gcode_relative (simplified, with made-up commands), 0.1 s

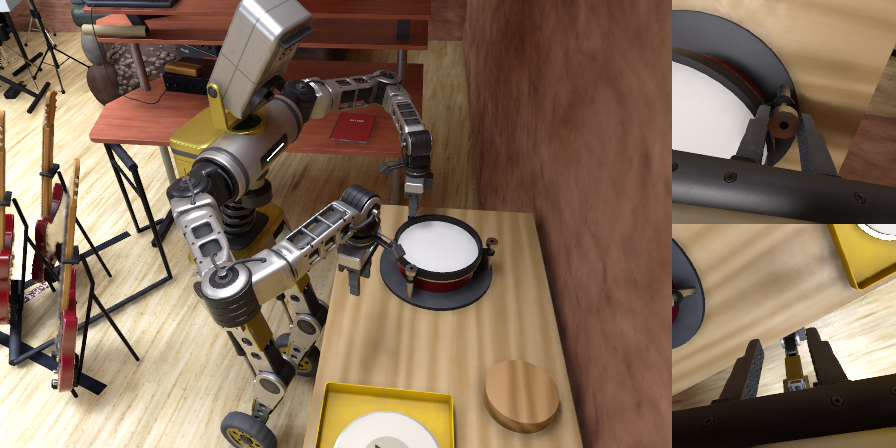R 388 -156 222, 0 0 -100, -1 -100 0, 44. L 376 247 112, 0 0 -100, -22 97 0, 29. Base. Camera 691 -867 1060, -34 67 -66, 91 42 -3

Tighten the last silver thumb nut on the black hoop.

T2 G91 G1 X0.0 Y0.0 Z0.0 A0.0 B0.0 C-11.8 S17.8
